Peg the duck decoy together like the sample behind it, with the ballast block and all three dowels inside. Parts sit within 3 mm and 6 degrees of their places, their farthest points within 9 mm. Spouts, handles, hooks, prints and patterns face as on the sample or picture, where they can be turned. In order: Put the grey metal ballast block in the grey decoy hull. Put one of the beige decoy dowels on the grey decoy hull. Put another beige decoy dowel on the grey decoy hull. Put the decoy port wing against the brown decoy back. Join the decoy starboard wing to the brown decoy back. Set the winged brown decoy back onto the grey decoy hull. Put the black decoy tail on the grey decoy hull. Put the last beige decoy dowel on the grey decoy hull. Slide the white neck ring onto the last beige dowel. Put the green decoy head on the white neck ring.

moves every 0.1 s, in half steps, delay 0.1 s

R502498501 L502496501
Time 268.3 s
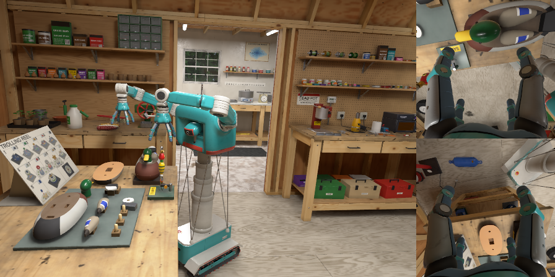C513 R359577689500600500566500425126t500427623i572500623m500572623r428500623e367535760 L441575590499600500433499575126t500573623i573500623m500427623r427500623e513534590

R502490501 L502490501e498508496
R502476501e494500498 L500476503e494512492
R502464501e493498496 L502466501e492510491
R502466501e495492496 L502466501e492504494
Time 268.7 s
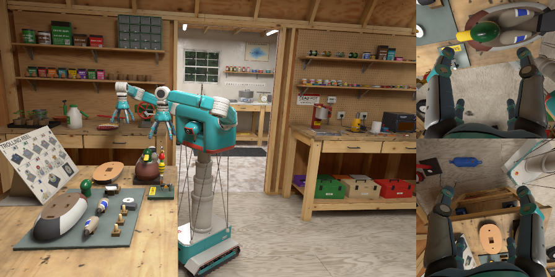C513 R359574688500600500566500425126t500427623i572500623m500572623r428500623e366535759 L441572590499600500434499575126t500573623i573500623m500427623r427500623e513535589

R502476501e495498496 L502478501e492510494
R502490501e495508496 Le493514496
hold
hold
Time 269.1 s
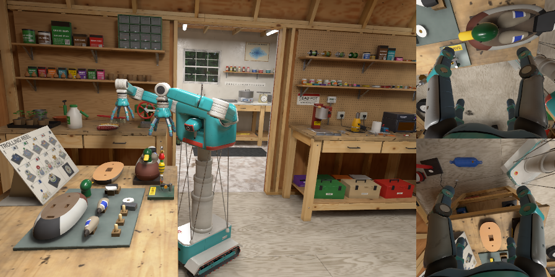C513 R359571689500600500566500425126t500427623i572500623m500572623r428500623e365535758 L441569590499600501433499575126t500573623i573500623m500427623r427500623e511537588

hold
hold
R502482501e504484501 L502486501
R502466501e510468501 L502474501
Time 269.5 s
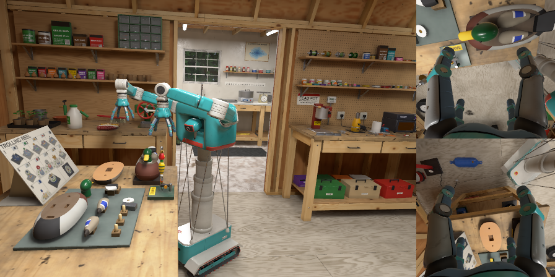C513 R359570689500600500566500425126t500427623i572500623m500572623r428500623e365534758 L441568590499600501433499575126t500573623i573500623m500427623r427500623e511537588

R503460503e510470498 L503468503e502474507
R504464501e508476499 L503472503e504472508
R502476501 L502480501
hold
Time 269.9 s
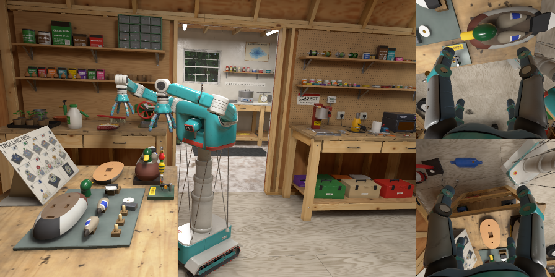C513 R359563689500600500566500425126t500427623i572500623m500572623r428500623e367528758 L441563590499600500433499575126t500573623i573500623m500427623r427500623e511532590

hold
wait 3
R503496503 L503496503
R503494503 L503494503
hold
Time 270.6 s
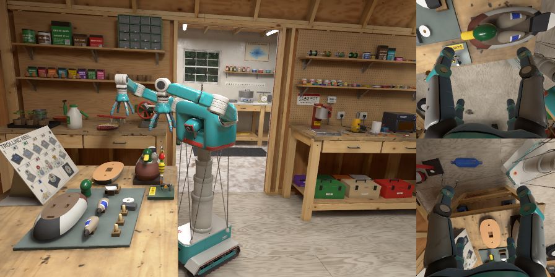C513 R359563689500600500566500425126t500427623i572500623m500572623r428500623e367528758 L441563590499600500433499575126t500573623i573500623m500427623r427500623e511532590

hold
hold
B497500503
B490500511
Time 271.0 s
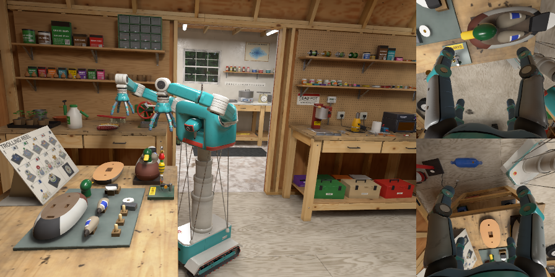C513 R359563689500600500566500425126t500427623i572500623m500572623r428500623e368528758 L441563590499600501433499575126t500573623i573500623m500427623r427500623e511532590

R505496504499500502500 L505496504499500502500 B479500523
R507494504 L509494505 B467500535
R507494504 L509494505 B457500546
B449500558
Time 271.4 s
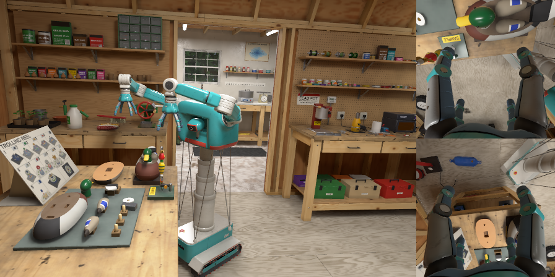C513 R367563688500600500570500428126t500427623i572500623m500572623r428500623e371528758 L454563594499600500430499571126t500573623i573500623m500427623r427500623e524532597

R503498500 L502498501 B442500568
L504496501 B437501577
B434501585
B434501591
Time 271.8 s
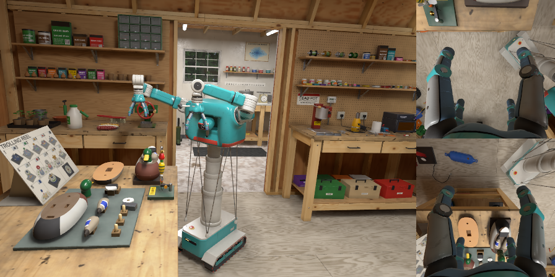C513 R392563689500600500580500440126t500427623i572500623m500572623r428500623e386528759 L493563610499600500419499559126t500573623i573500623m500427623r427500623e566532629

R500498497500498500500 B435502593
L500500497 B437502593
L500498500 B443504587
B450506577
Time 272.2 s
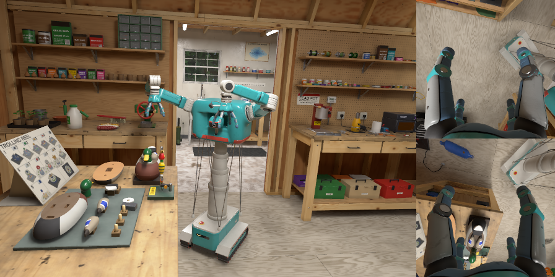C513 R417562690500600500590500457126t500427623i572500623m500572623r428500623e398528757 L531562632499600499410499543126t500573623i573500623m500427623r427500623e598532662

R497500497 B459507570
R497500500 B469508561
B480509549
L497500497
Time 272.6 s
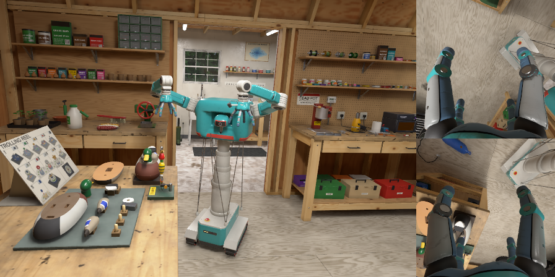C513 R431562693500600500594500467126t500427623i572500623m500572623r428500623e404528756 L551562647499600499406499533126t500573623i573500623m500427623r427500623e613532681

L498500496
R500500497500502500500
R494496508 L493496505
L498492509
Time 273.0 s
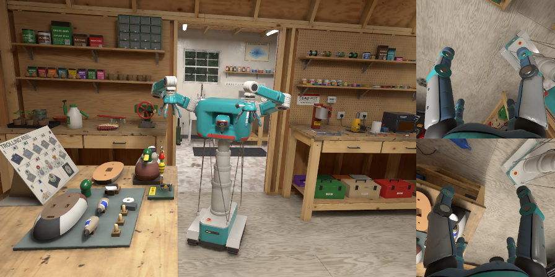C513 R436563687500600500596500472126t500427623i572500623m500572623r428500623e406528750 L558563647499600500404499528126t500573623i573500623m500427623r427500623e617532685

hold
hold
hold
hold
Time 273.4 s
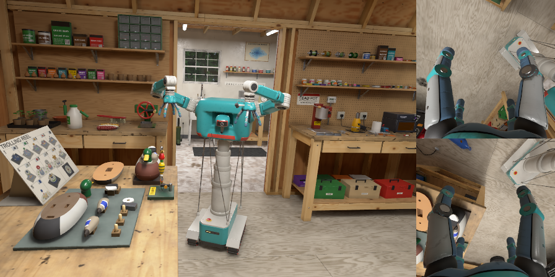C513 R436562687500600500596500471126t500427623i572500623m500572623r428500623e405528751 L557563648499600499404499528126t500573623i573500623m500427623r427500623e617532684

hold
B501500501
B507500507
B514500516
